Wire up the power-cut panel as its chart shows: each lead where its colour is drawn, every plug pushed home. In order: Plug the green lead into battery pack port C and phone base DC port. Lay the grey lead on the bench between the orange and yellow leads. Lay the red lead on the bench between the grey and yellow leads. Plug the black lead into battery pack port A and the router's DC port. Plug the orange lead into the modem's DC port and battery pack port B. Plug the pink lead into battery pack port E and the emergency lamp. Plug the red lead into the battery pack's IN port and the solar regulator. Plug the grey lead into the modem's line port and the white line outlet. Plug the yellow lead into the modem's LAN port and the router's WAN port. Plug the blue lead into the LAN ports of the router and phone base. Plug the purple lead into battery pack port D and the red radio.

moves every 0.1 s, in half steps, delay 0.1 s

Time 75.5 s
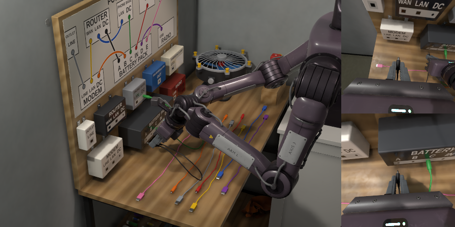C530 R483757635448582524542500591010e594695656 L482729591448582524541499591010e577716527

R503498503
hold
hold
hold
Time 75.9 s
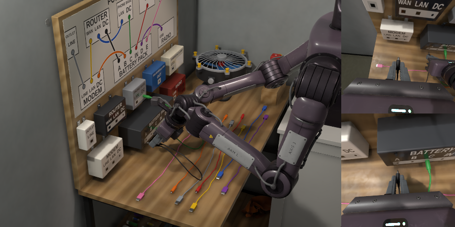C530 R483757636448582524542500591010e594695656 L482729592448582524541499591010e577716527

hold
R499498503
R494496505
R493496508
R494496507
R496496506
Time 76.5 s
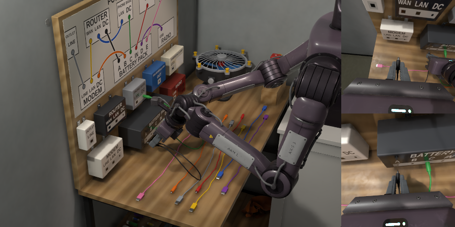C530 R482757637448582524542500591010e593694655 L482729592448582524541499591010e577716527

R494496507
R494498505
R494496505
R494496505
